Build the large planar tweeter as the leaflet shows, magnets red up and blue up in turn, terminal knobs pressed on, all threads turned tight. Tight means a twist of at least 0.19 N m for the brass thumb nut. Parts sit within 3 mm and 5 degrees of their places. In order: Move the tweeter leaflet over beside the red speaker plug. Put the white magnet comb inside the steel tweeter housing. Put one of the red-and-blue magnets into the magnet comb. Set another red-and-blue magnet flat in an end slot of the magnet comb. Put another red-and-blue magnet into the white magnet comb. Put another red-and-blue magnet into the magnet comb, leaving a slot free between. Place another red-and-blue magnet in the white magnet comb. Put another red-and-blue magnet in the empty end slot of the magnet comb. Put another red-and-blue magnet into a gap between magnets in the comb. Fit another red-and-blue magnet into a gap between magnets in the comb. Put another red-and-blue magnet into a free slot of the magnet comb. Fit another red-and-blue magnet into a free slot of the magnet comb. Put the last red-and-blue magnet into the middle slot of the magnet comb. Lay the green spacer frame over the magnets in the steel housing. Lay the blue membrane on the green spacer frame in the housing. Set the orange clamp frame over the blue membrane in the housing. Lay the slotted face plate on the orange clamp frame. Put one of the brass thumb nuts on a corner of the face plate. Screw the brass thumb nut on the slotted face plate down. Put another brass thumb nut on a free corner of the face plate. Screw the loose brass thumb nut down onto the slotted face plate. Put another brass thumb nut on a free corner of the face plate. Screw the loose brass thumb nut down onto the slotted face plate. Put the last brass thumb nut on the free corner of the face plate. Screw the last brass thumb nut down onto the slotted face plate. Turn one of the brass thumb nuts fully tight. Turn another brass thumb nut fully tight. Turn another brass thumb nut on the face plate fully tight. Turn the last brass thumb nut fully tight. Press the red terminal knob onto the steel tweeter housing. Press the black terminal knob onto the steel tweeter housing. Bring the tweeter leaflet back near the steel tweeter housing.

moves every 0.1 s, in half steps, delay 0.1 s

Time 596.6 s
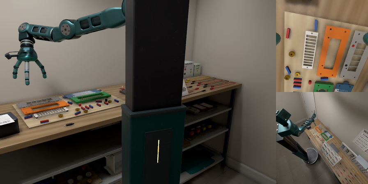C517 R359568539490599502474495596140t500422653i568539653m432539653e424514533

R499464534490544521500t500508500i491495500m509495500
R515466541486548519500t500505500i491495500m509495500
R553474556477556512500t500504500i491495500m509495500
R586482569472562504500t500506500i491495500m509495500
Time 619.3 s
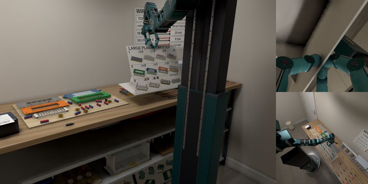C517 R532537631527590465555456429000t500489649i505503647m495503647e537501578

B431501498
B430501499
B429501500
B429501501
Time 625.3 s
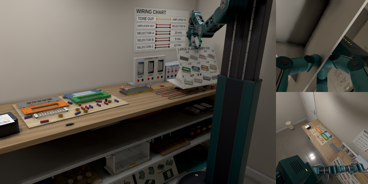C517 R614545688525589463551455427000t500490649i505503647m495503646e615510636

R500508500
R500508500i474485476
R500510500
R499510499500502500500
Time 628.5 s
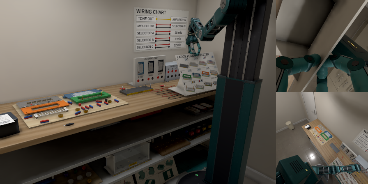C517 R614557688525589463550455426000t500489650i506503647m494503647e615515633

Rt500504498i498499499m501499499
Rt500502499i501500501m499501501
R501506499t500501499i502501501m498501501
R501510499501498499500i502501501m498501501
R501512499t500501500m499501501
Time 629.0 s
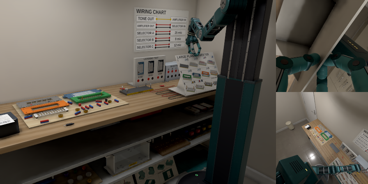C517 R614557688525589463550455426004t500488650i508504649m492505649e615515633

R499512499
R500512497i501501501m499501501
R501510499
hold
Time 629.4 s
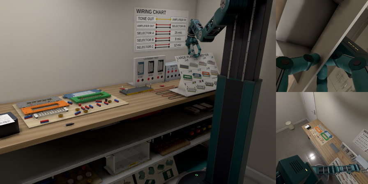C517 R614560688526589464551455426006t500488651i509505650m490506650e614517632

Rt500500501i499500500
R499500501
hold
Rt500501499
R500500500
hold
Rt500501500
hold
Rt500500501i501500500
Rt500499500m499501500
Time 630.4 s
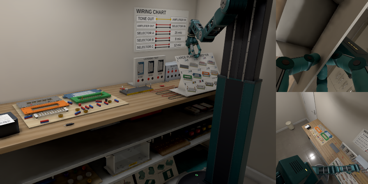C517 R614560688526589463551455426007t500487652i510506650m490506650e615517632

Rt500498499i502501500m498501500
Rt500497499i502501500m497502500
Rt500496500i503502500m497502500
Rt500490501i510506501m491505501
Rt500485501i517510502m486508502
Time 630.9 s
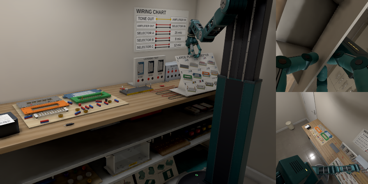C517 R614560688526589463551455426017t500482651i514508650m485508650e614517632

Rt500482501i518510502m483510502
Rt500486500i513508501m486508501
Rm492505501
Rt500496500
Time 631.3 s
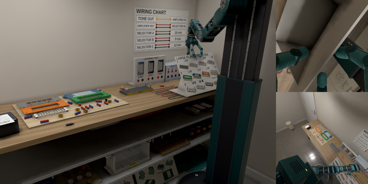C517 R614560688526589463551455426056t500463652i532518652m468518652e614517632

hold
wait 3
R494478508
R486456518501500501500
R483446523
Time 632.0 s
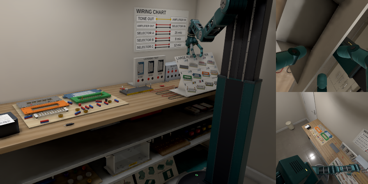C517 R613557689526589464551455426059t500462652i533519652m467519653e614513634

R487454519
R494472511
hold
hold
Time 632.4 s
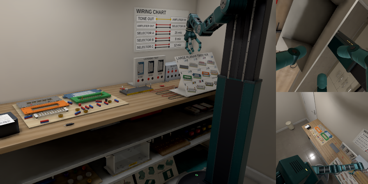C517 R611549692525590464551456426059t500462652i533519652m467519653e613507637

hold
R484504490495478510500t500494500i505503500m494503500
R466508479490456519500t500489500i510506500m490506500
R448510471488434529500
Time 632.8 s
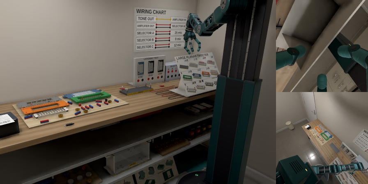C517 R607550690525590465565458437070t500456652i537521652m463521653e612509636

R434512470489420536500
R416512483498416540500
R401514500509416543500
R391518506515416541500
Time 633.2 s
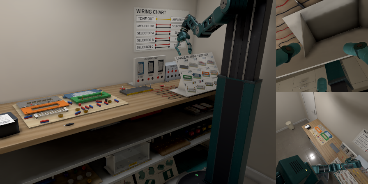C517 R590553687517596478598481491081t500451652i542524652m458524653e608510635

R388524506519418537500
R385526503522418531500
R385522497525418526500
R386514489531418520500
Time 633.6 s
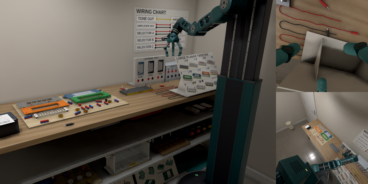C517 R564558688501600500587499550081t500451652i543525652m458524653e598506634

R388506485536416516500
R394498489542416511500
R402494498545416506500
R416492505547416499500
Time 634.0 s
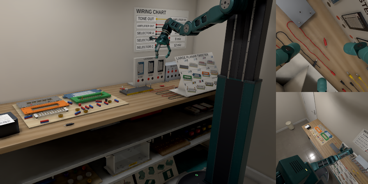C517 R543558687487597523548486587081t500451652i543525652m458524653e589507631

R429488507547416493500
R442488503545416487500
R452492500542414481500
R462496493537414475500
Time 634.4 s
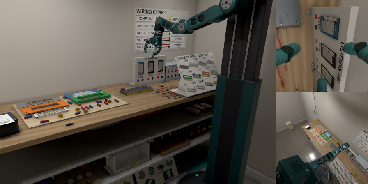C517 R527556689470586542479451585081t500451652i543525652m458524653e577505625

R468502482532414469500
R474508470526414463500
R476514460518414460500
R475518447511416458500
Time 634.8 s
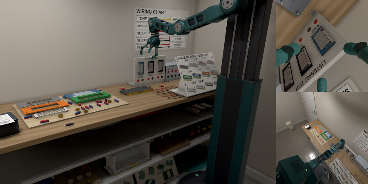C517 R520558683466586537423452541081t500451652i543525652m458524653e570505619

R471520434508414458500
R465524421504412459500
R461524414502412460500
R462522406501412462500
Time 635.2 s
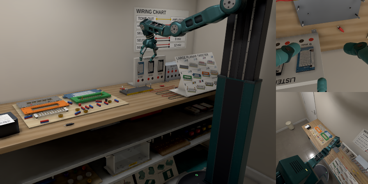C517 R513563666475595520404479479081t500451652i543525652m458524653e562509609

R465520400501410465500
R468522395501410467500
R470530393500412473500
R478550402494422478500
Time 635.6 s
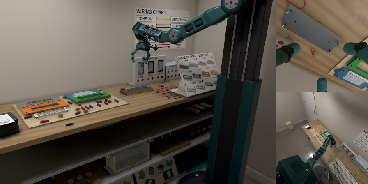C517 R506568643489599508436500423081t500451652i543525652m458524653e559520593

R487574416491434481500
R497592439492454485500
R507600459494474490500
R507586478495488494500
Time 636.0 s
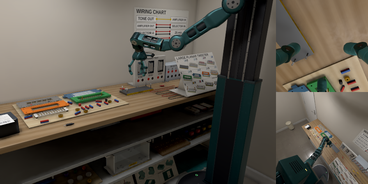C517 R506587629500600501468501405081t500451652i543525652m458524653e561527585

R501560492
R499530499
R500510500
hold
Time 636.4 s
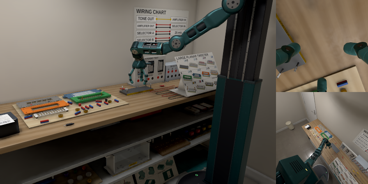C517 R506595628501600499470500405081t500451652i543525652m458524653e560527585

hold
hold
R500498500
Re501508499
R500498500500498500500e501516499
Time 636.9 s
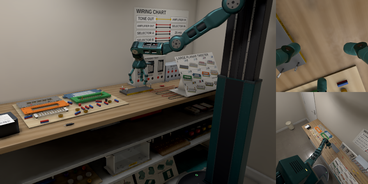C517 R506595628501600500470500405081t500451652i543525652m458524653e560527585

Re501522499
Re501526499
Re501530499
Re500532500
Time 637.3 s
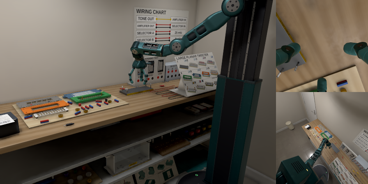C517 R506595628500600500471500404081t500451652i543525652m458524653e561533585

Re500534500
Re499536501
Re497536500
Re496534501
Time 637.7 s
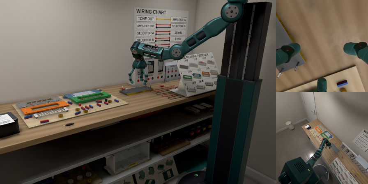C517 R506595628501600500471500404081t500451652i543525652m458524653e561539585

Re496534501
Re494534502
Re494532502
Re494530502
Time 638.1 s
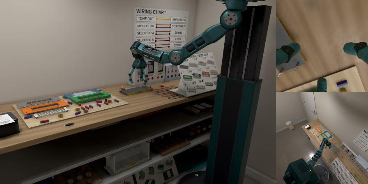C517 R506595628501600500471500404081t500451652i543525652m458524653e560549585

Re493528504
Re493528504
Re491528502
Re491528502
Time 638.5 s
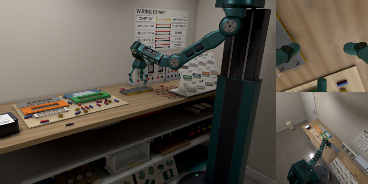C517 R506595628500600500471500404081t500451652i543525652m458524653e559555586

R500500500e490526504
Re490526504
Re491522502
R500502500e494516502
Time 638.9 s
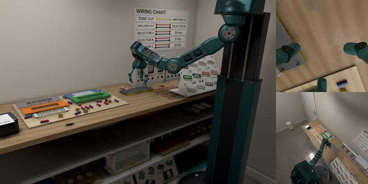C517 R506595628501600500471500404081t500451652i543525652m458524653e557561587

Re496510501
hold
Re497506500
hold
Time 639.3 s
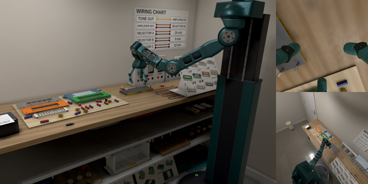C517 R506595628500600500471500404081t500451652i543525652m458524653e556562587

hold
hold
hold
B501500499
B508500497
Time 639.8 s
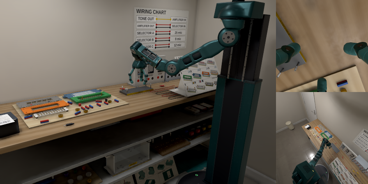C517 R506595628501600500471500404081t500451652i543525652m458524653e556563587

B518500493
B530500489
B540499484
B549499480
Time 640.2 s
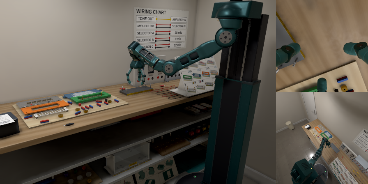C517 R499595625500600499468499405081t500451652i543525652m458524653e548563582

B556499479
R500500500 B562499477
B564498475
B565498474
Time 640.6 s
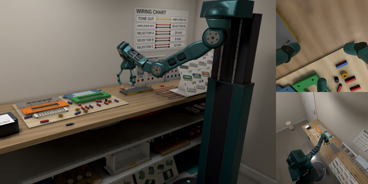C517 R483595617500600499461500408081t500451652i543525652m458524653e528563571

B564499476
B562499477
B556499478
R502500501 B549499481
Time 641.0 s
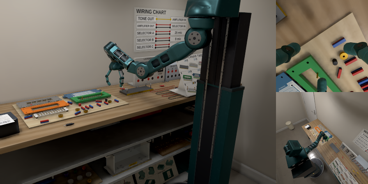C517 R467595612501600500455500411081t500451652i543525652m458524653e513563564

B540499485
B530499488
B518500494
R504498501 B508500499
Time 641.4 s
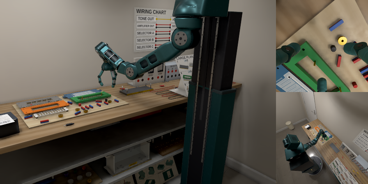C517 R456595609501600500451500413081t500451652i543525652m458524653e497563558

B507500501
B515500503
B527500505
B538500508
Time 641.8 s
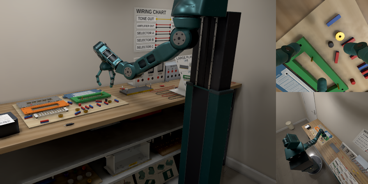C517 R452595605500600499452499412081t500451652i543525652m458524653e491563554

B548500511
B555500513
B560501514
B564501515
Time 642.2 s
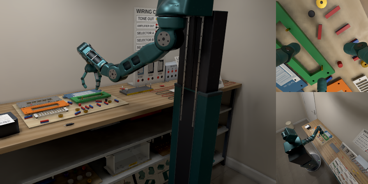C517 R427595588500600499455500411081t500451652i543525652m458524653e470563540

B566501513
B566501513
B562501513
B557500511
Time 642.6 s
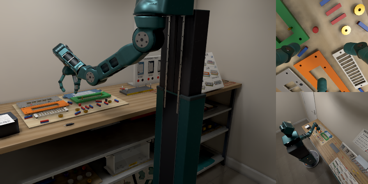C517 R400595568501600500459500409081t500451652i543525652m458524653e445563521

B551500510
B543500510
B533500508
B522500505
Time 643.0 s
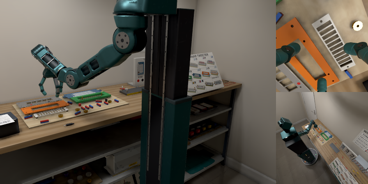C517 R383595553501600500461500408081t500451652i543525652m458524653e429563508

B511500503
hold
hold
hold
